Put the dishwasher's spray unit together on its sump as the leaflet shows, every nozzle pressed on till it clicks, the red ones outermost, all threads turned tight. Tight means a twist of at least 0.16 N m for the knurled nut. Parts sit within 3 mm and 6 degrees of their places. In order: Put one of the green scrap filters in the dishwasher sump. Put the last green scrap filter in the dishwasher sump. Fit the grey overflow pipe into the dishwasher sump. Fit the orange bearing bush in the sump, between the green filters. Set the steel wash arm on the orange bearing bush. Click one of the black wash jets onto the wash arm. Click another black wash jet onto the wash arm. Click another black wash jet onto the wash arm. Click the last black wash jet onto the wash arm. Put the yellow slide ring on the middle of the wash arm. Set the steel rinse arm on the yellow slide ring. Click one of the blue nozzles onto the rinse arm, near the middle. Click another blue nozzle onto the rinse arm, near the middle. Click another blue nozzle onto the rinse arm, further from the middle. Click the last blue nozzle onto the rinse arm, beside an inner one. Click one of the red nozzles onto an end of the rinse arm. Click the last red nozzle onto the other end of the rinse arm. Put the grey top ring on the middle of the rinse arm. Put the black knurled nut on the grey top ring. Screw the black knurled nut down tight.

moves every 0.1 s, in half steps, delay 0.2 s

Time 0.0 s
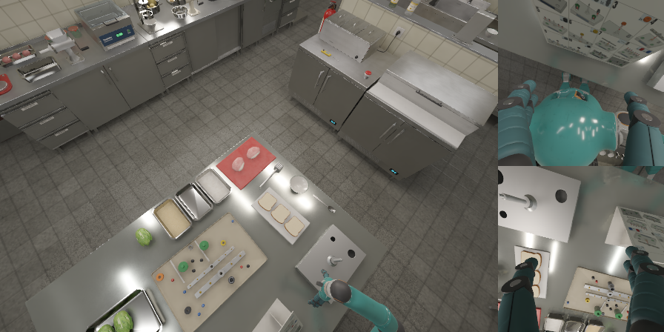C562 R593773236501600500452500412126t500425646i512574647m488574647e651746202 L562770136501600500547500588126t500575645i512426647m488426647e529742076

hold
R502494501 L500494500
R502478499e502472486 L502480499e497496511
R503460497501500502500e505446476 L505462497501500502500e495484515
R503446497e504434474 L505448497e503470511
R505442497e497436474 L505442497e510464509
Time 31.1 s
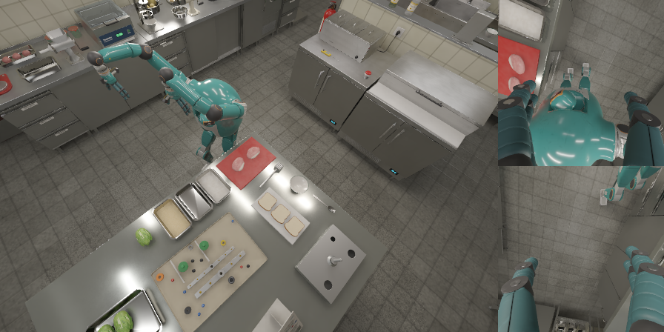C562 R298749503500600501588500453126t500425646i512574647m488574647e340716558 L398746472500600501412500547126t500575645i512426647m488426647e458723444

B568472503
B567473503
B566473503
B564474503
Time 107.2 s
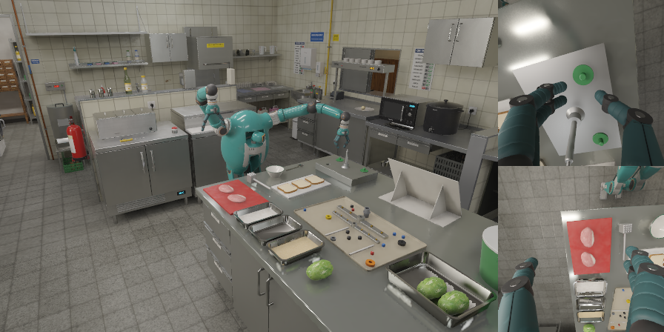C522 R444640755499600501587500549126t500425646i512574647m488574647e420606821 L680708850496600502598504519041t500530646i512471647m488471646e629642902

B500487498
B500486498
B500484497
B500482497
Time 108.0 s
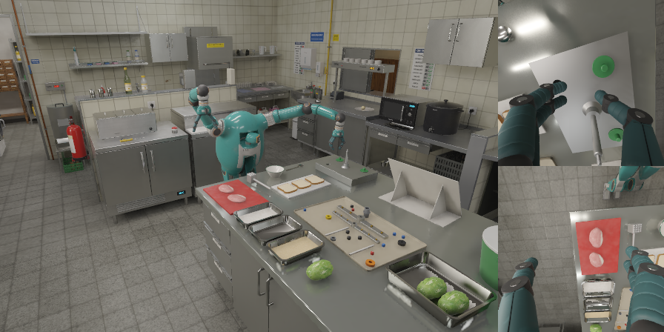C522 R431640750499600501588500547126t500425646i512574647m488574647e408606816 L668708842496600502598504517041t500530646i512471647m488471646e619642894

B500473496
B500472496
B500470495
B500469495
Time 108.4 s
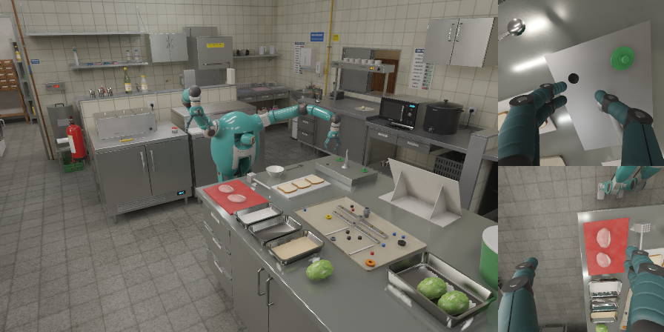C522 R420640746499600501589500546126t500425646i512574647m488574647e398606812 L658708834496600502599504516041t500530646i512471647m488471646e609642887

B500467495
B500466495
B499465494
B499465494
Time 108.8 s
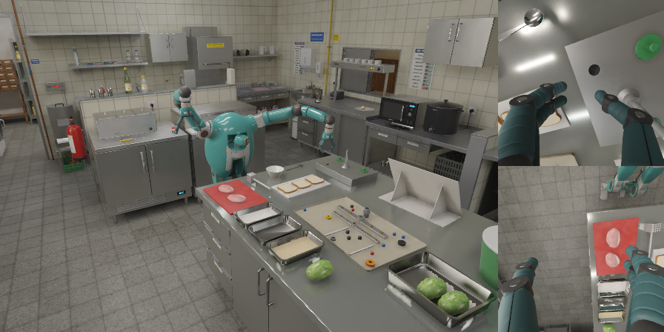C522 R404640739499600501589500545126t500425646i512574647m488574647e385606806 L644708824496600502599504514041t500530646i512471647m488471646e597642879

B500464494
B500462494
B500461494
B500461494
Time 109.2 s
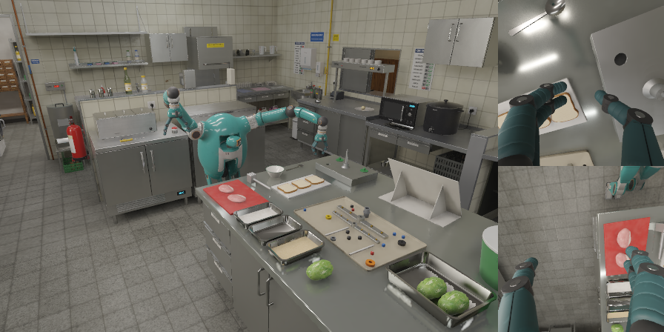C522 R388640734500600501590500543126t500425646i512574647m488574647e370606801 L629707814496600502599503513041t500530646i512471647m488471646e584642870

B500461494
B500460494
B500459494
B500459494
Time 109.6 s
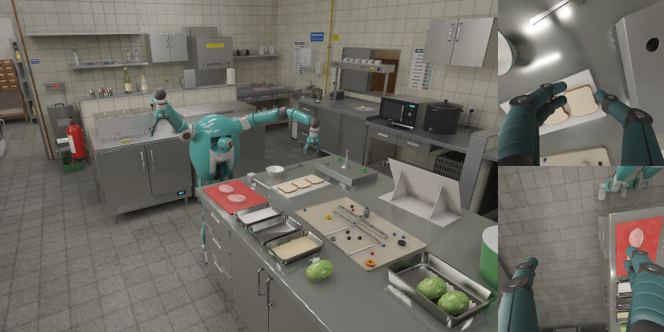C522 R370640727500600501591500542126t500425646i512574647m488574647e353606795 L612708803496600502599503511041t500530646i512471647m488471646e568642860

B500459493
B499459493
B499460494
B500460494
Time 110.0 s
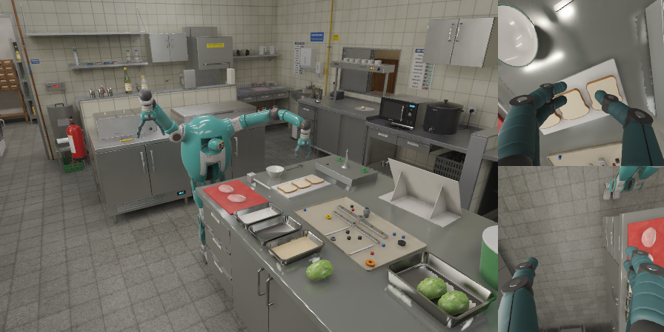C522 R351640721500600501592500540126t500425646i512574647m488574647e336606789 L595708792496600502600503509041t500530646i512471647m488471646e552642850

B500459494
B500459493
B500460494
B500461494
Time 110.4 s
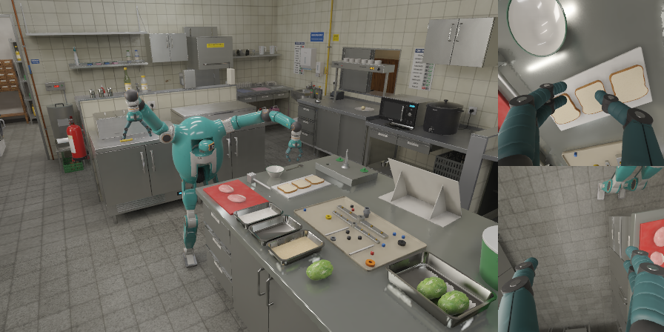C522 R332640716500600501592500538126t500425646i512574647m488574647e318606784 L577708782496600502600504507041t500530646i512471647m488471646e536642841

B500462494
B500462494
B500463494
B500464494
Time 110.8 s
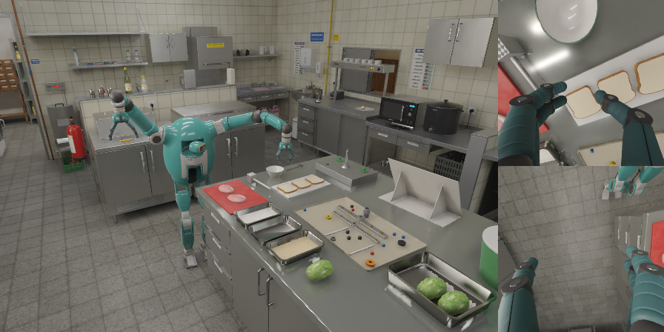C522 R314640711500600501593500536126t500425646i512574647m488574647e301606779 L560708773496600502600503505041t500530646i512471647m488471646e520642832

B500465494
B499466495
B499467495
B500468495
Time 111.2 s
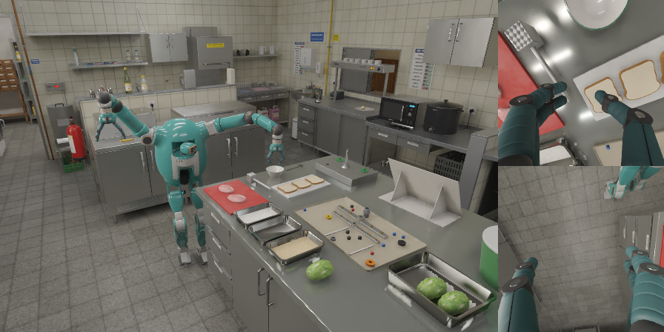C522 R297640706500600501594500535126t500425646i512574647m488574647e285606775 L545708764497600502600503503041t500530646i512471647m488471646e505642824

B500470495
B500471496
B500472496
B500474496
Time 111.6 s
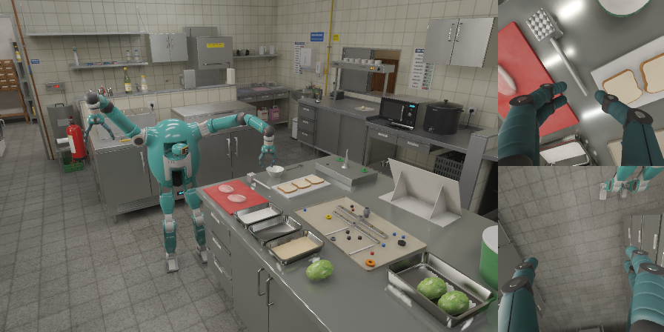C522 R284640703500600501594500533126t500425646i512574647m488574647e271606772 L532707758497600502600503502041t500530646i512471647m488471646e491642817

B500476496
B500477496
B500479497
B500481497
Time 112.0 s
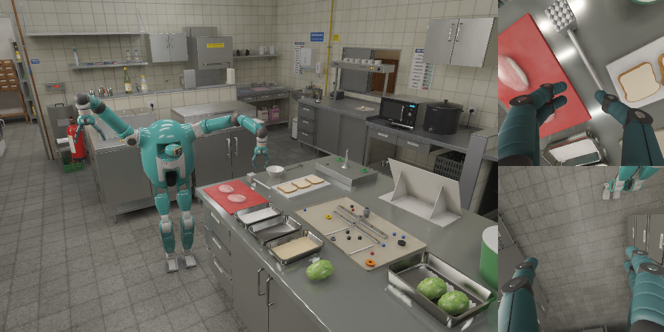C522 R270640700500600501595500532126t500425646i512574647m488574647e260606769 L519707751497600502600503501041t500530646i512471647m488471646e480642812

B500483497
B500484497
B500486498
B500488498
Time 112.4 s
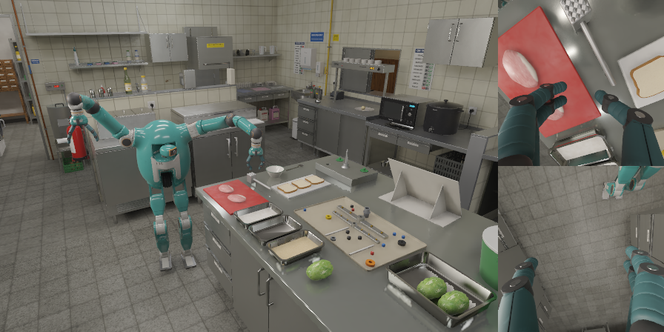C522 R262640698500600501595500531126t500425646i512574647m488574647e251606767 L511707747497600502600503500041t500530646i512471647m488471646e472642808

B500491499
B500493499
B500494499
hold
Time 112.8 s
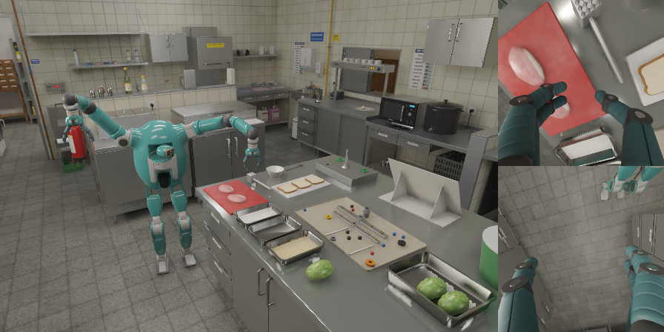C522 R257640697500600501595500531126t500425646i512574647m488574647e246606766 L506707745497600503600503499041t500530646i512471647m488471646e467642805

B500498500
B501499500
B505499502
B509498503
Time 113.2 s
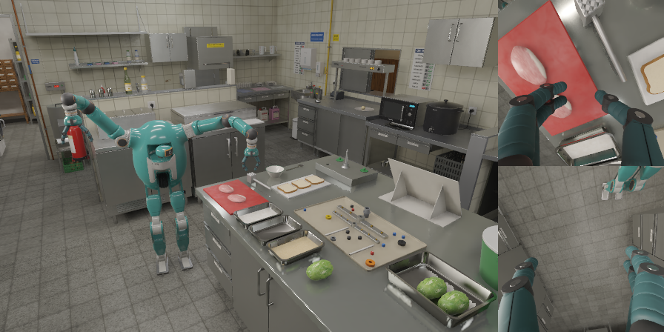C522 R255640697500600501595500531126t500425646i512574647m488574647e244606766 L504707744497600502600503499041t500530646i512471647m488471646e465642804

B513497505
B517496506
B521495508
B525494509
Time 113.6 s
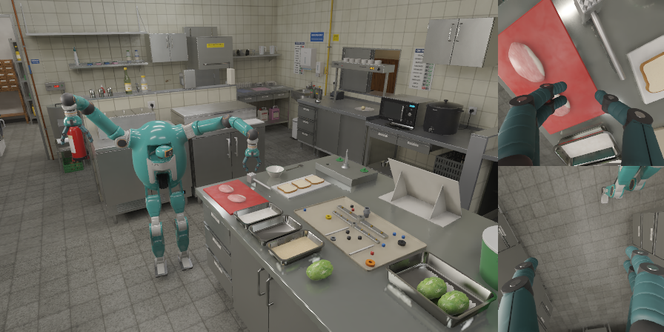C522 R257640692500600501595500532126t500425646i512574647m488574647e245606761 L506708742497600502600503500041t500530646i512471647m488471646e466642802

B529493511
B533492512
B536491513
B539491514
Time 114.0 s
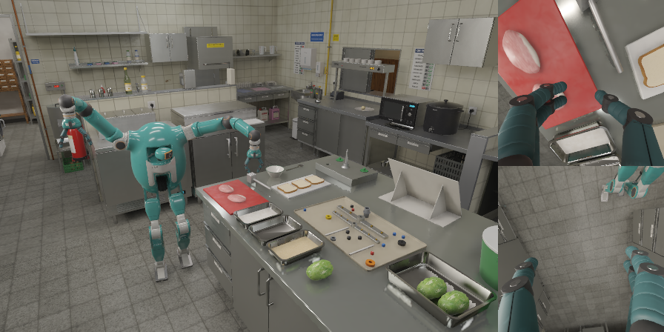C522 R262640678500600501594500535126t500425646i512574647m488574647e248606748 L509707735497600502600503503041t500530646i512471647m488471646e467642795

B543491516
B546490517
B549489518
B552488519
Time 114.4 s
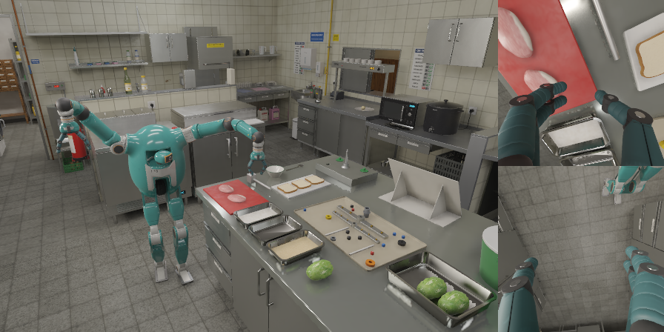C522 R270640657500600501592500539126t500425646i512574647m488574647e253606727 L515707725496600502600503508041t500530646i512471647m488471646e470642783

B555487520
B558487521
B561487522
B563486523
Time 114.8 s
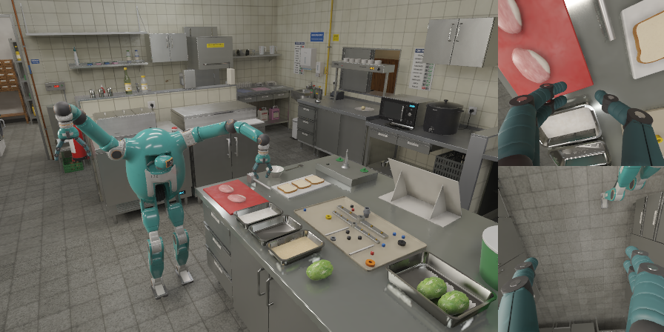C522 R282640630500600501590500544126t500425646i512574647m488574647e261606700 L523707712496600502599503514041t500530646i512471647m488471646e475642768

B565485524
B567485525
B568485525
B570485526
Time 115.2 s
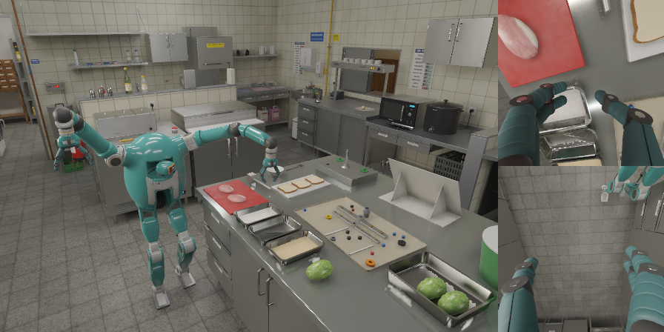C522 R299640598499600501586500550126t500425646i512574647m488574647e272606667 L533707698496600502598503521041t500530646i512471647m488471646e481642751

B571485526
B572484527
B573484527
B574484527
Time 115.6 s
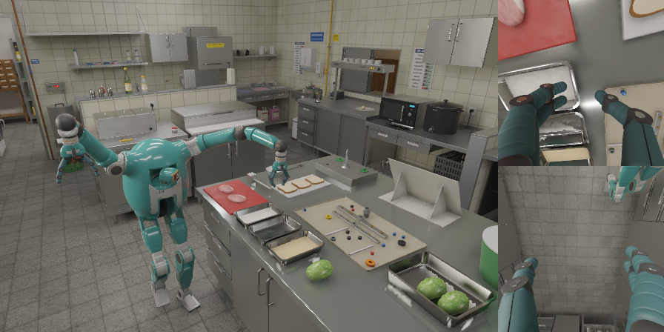C522 R321640565499600501582500557126t500425646i512574647m488574647e288606632 L546707683496600501596503528041t500530646i512471647m488471646e490642732

B574484527
B575484527
B574484527
B574484527
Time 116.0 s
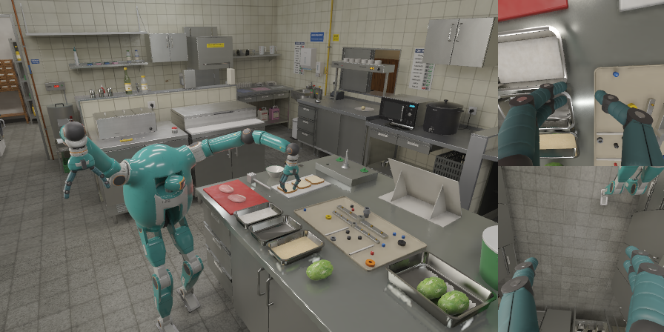C522 R346640532499600501577500564126t500425646i512574647m488574647e308606597 L561708668496600501593503536041t500530646i512471647m488471646e501642712

B573484527
B573484527
B572484527
B571484526
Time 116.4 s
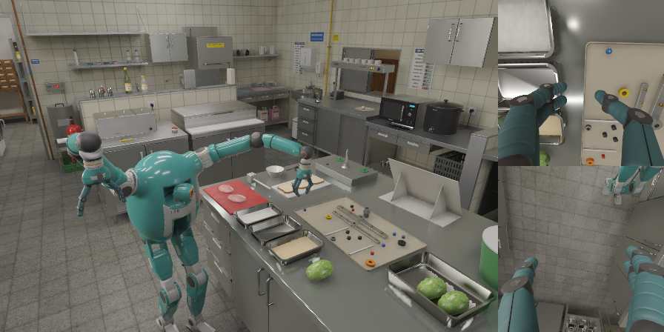C522 R370640505499600501572500569126t500425646i512574647m488574647e331606563 L575707656496600501590503543041t500530646i512471647m488471646e513642693

B570485525
B568485525
B566485525
B564486524
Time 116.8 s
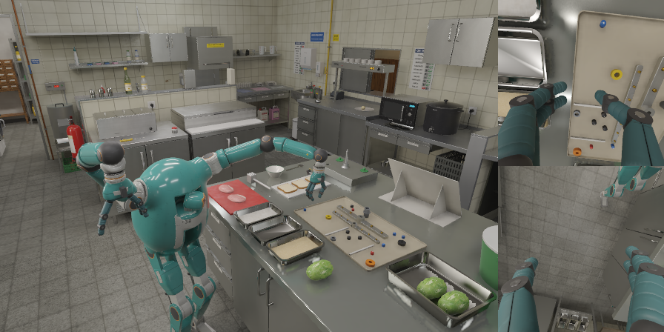C522 R399640477499600501567500574126t500425646i512574647m488574647e355606532 L591707644496600500587503550041t500530646i512471647m488471646e527642676

B562487522
B560487521
B557487521
B554487520
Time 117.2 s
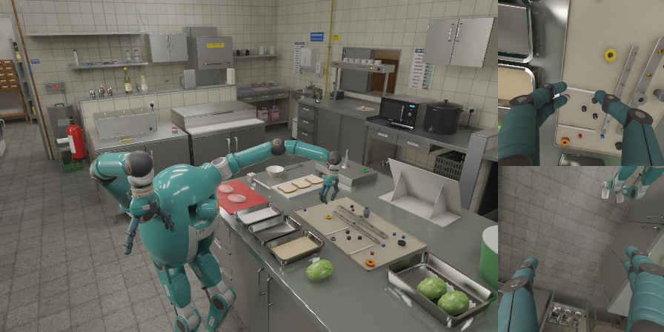C522 R427640454499600501561500579126t500425646i512574647m488574647e379606505 L606707634496600500583503556041t500530646i512471647m488471646e540642662

B551488519
B548489518
B545490517
B542491516
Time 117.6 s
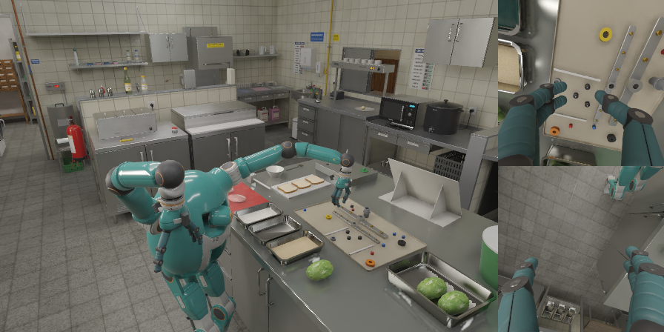C522 R454640434499600501556500583126t500425646i512574647m488574647e401606484 L621707626496600500579503561041t500530646i512471647m488471646e552642651

B539491514
B535492513
B531493511
B528493510
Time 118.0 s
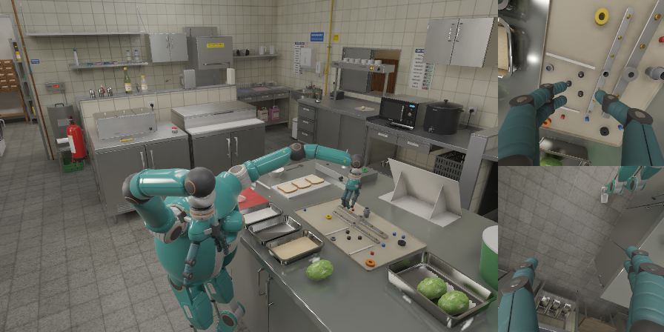C522 R472640424499600501552500585126t500425646i512574647m488574647e419606469 L631708622496600500576503564041t500530646i512471647m488471646e562642642

B524494509
B520495508
B516496506
B512497504
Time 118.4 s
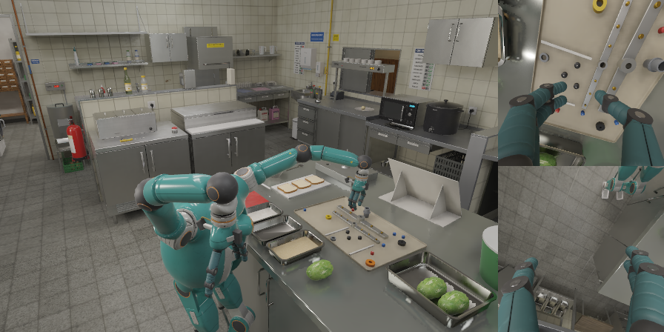C522 R487640415499600501549500587126t500425646i512574647m488574647e431606459 L639708618496600500574503567041t500530646i512471647m488471646e568642637

B507499502
B503500501
hold
hold
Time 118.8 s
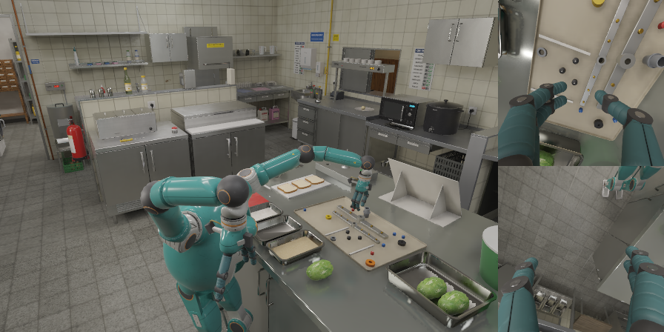C522 R492640412499600501548500588126t500425646i512574647m488574647e437606455 L642708617496600500573503568041t500530646i512471647m488471646e572642635

hold
hold
hold
hold
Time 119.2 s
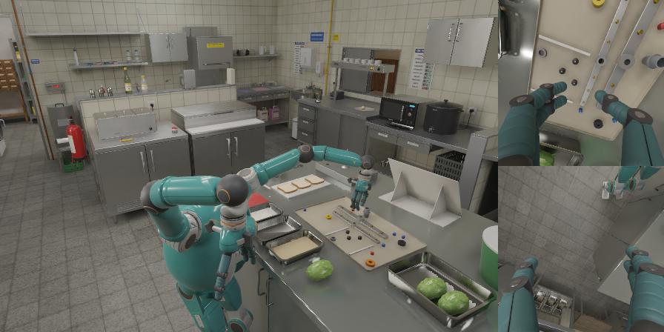C522 R492640412499600500548500588126t500425646i512574647m488574647e437606455 L641707618496600499573503568041t500530646i512471647m488471646e572642635

L503488505501506498500t500499500i500501500m500501500
L507478512503514497500
L513478520504524495500
L516484525506532493500
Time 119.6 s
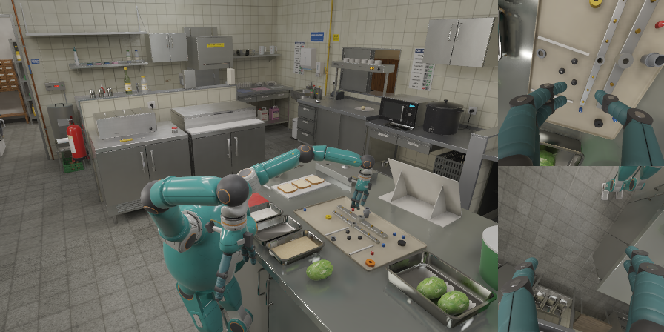C522 R492640412499600500548500588126t500425646i512574647m488574647e437606455 L642706618497600500576503565040t500529646i512472647m488471646e572642635

L519492528509534492500
L520498531509534492500
L520502531509534492500
L520502531509536492500
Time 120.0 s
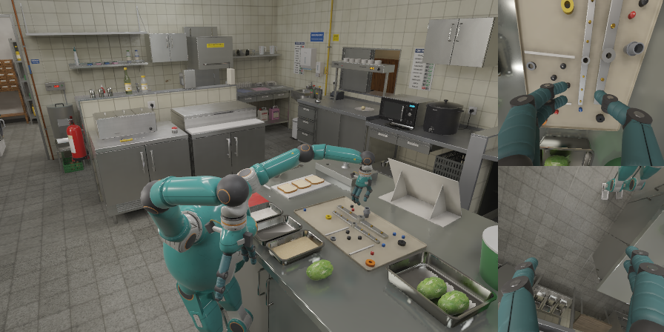C522 R492640412499600500548500588126t500425646i512574647m488574647e437606455 L645703623501600504587497549039t500529646i512472647m488472646e571642635

L520504531510536495500
L518508530510534495500
L519510528512534495500
L520508531512534495500
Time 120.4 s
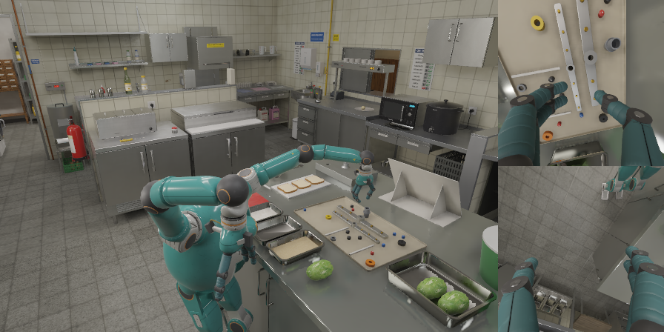C522 R492640412499600500548500588126t500425646i512574647m488574647e437606455 L650704631509599511597489521039t500529646i512472647m488472646e571643636

L519510528512534495500
L519510528512534495500
L519512528513534498500
L518512530513534498500
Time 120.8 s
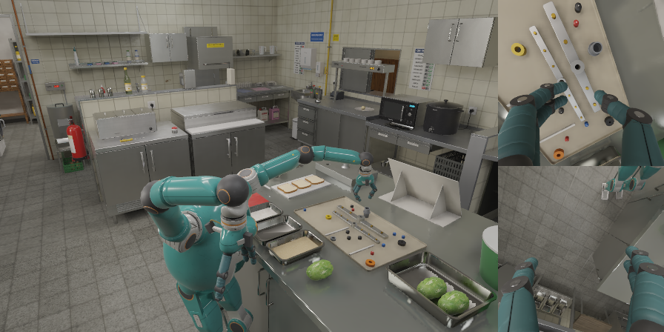C522 R492640412499600500548500588126t500425646i512574647m488574647e437606455 L654706637515598516599486494039t500529646i512472647m488472646e571644637

L519514528513534498500
L519514528515534498500
L519516528517532499500
L519516528515532498500
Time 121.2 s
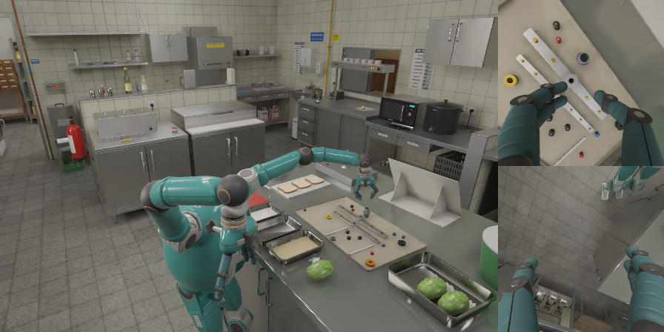C522 R492640412499600500548500588126t500425646i512574647m488574647e437606455 L658708643520596520595486471039t500529646i512472647m488472646e572647638

L519516528515532498500
L517518528516532501500
L517520526518532501500
L517520526518532501500
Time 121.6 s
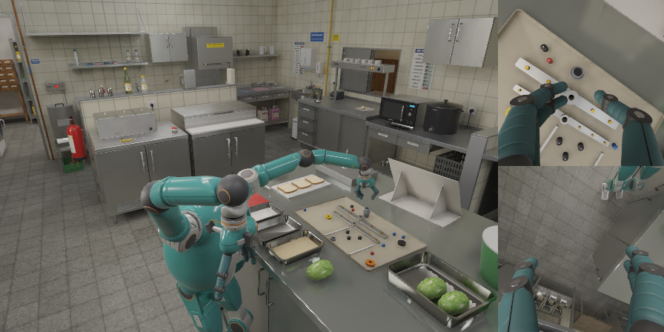C522 R492640412499600500548500588126t500425646i512574647m488574647e437606455 L663712650528592526583491444039t500529646i512472647m488472646e572649638

L516522525518532501500
L516524525518532501500
L514526523518530501500
L513526518518528501500
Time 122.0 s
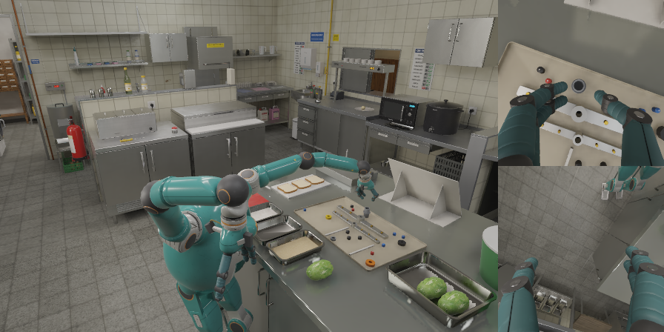C522 R492640412499600500548500588126t500425646i512574647m488574647e437606455 L666716656533589532567502425039t500529646i512472647m488472646e573653638

L509528513516522503500
L505528510510516501500
L503518505504508499500
L501506502
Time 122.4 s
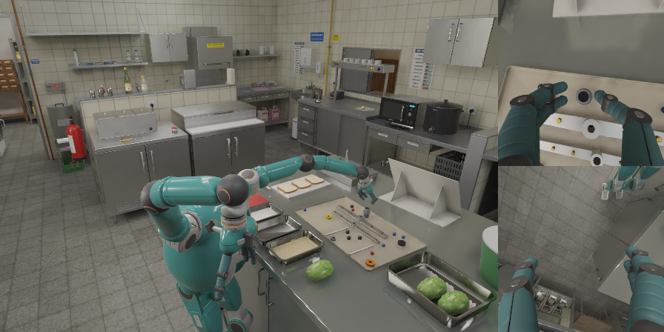C522 R492640412499600500548500588126t500425646i512574647m488574647e437606455 L668721659537586535553512416039t500529646i512472647m488472646e573656638

hold
hold
L500514500
L500526500
L499534502
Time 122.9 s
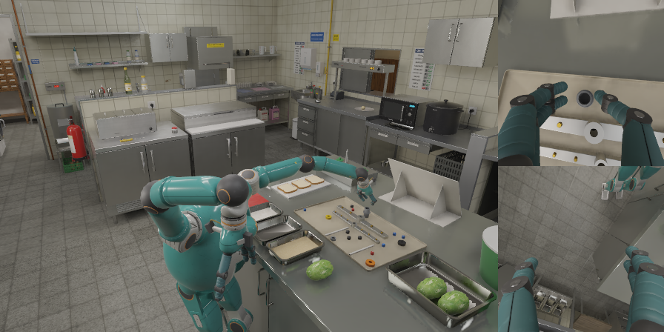C522 R492640412499600500548500588126t500425646i512574647m488574647e437606455 L669724660539585536550513414039t500529646i512472647m488472646e573657639

L500536500
L500536500
L500534500
L500526500
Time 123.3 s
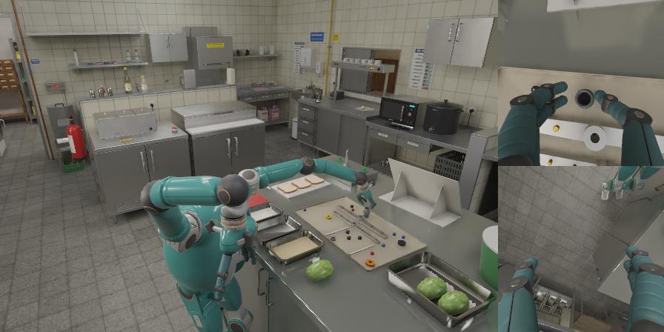C522 R492640412499600500548500588126t500425646i512574647m488574647e437606455 L669730660539585536549514414039t500529646i512472647m488472646e574661638

L500518500
hold
L500502500
hold
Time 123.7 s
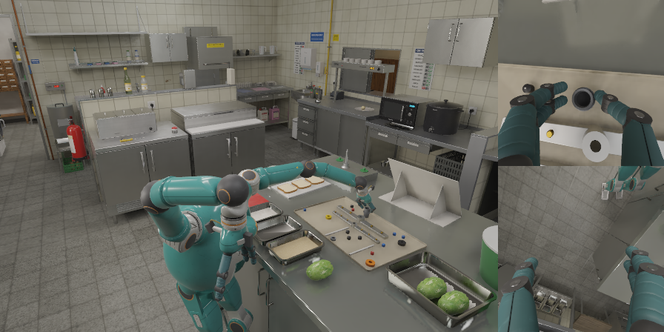C522 R492640412499600500548500588126t500425646i512574647m488574647e437606455 L669736660539585536550513414039t500529646i512472647m488472646e575664637

hold
hold
L499500498
hold
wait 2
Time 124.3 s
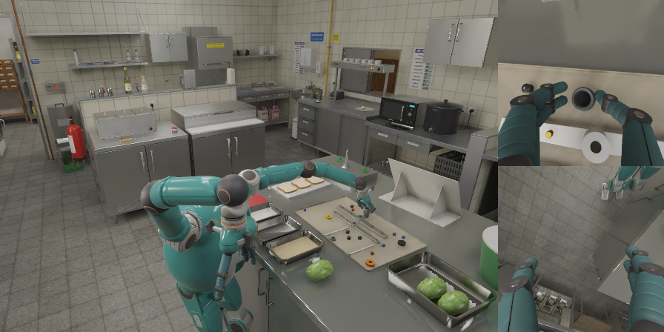C522 R492640412499600500548500588126t500425646i512574647m488574647e437606455 L669736660539585536550513414039t500529646i512472647m488472646e575664637

Lt500493501m500504501
hold
Lt500493500m500504501
Lt500491499m500506500
Lt500492499m500506500
